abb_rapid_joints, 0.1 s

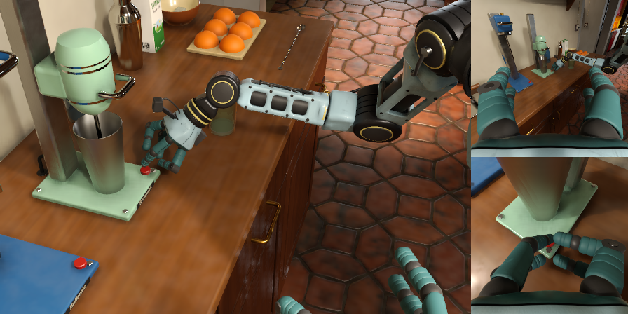R joints -10 28 39 91 51 -55 61, 463 -590 45, 75 -13 -65, -17 -99 0, 0, tips 1 0 132, 19 13 106, -19 13 106, -19 -13 106. L joints 32 36 -21 111 -65 63 -144, 455 36 346, 3 -100 -8, -100 -3 -7, 112, tips 19 66 131, 19 -66 131, -19 -66 131, -19 66 131. Torso joints 807. Camera 678 253 755, -34 -69 -64, -89 45 0
T_ROB_R: MoveAbsJ [-10.3,28.3,38.8,91.1,50.7,-54.8,61.2], vmax, fine, tool0;
T_ROB_R: g_MoveTo 0.0;
T_ROB_R: Set_thumb [1.0,0.5,132.4];
T_ROB_R: Set_index [18.6,12.6,105.6];
T_ROB_R: Set_middle [-18.6,12.9,105.8];
T_ROB_R: Set_ring [-18.6,-12.9,105.9];
T_ROB_L: MoveAbsJ [31.7,35.5,-20.6,110.5,-64.9,63.1,-143.8], vmax, fine, tool0;
T_ROB_L: g_MoveTo 111.7;
T_ROB_L: Set_thumb [18.6,66.1,131.0];
T_ROB_L: Set_index [18.6,-66.2,131.0];
T_ROB_L: Set_middle [-18.6,-66.2,131.0];
T_ROB_L: Set_ring [-18.6,66.2,131.0];
Set_torso [806.9];

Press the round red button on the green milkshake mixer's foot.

T_ROB_R: MoveAbsJ [-9.9,27.9,38.1,89.1,51.0,-53.3,59.6], vmax, fine, tool0;
T_ROB_R: Set_thumb [0.9,0.5,132.3];
T_ROB_R: Set_index [18.6,12.8,106.0];
T_ROB_R: Set_middle [-18.6,13.3,106.4];
T_ROB_R: Set_ring [-18.6,-13.3,106.4];
T_ROB_L: MoveAbsJ [31.7,35.5,-20.6,110.4,-64.9,63.2,-143.8], vmax, fine, tool0;
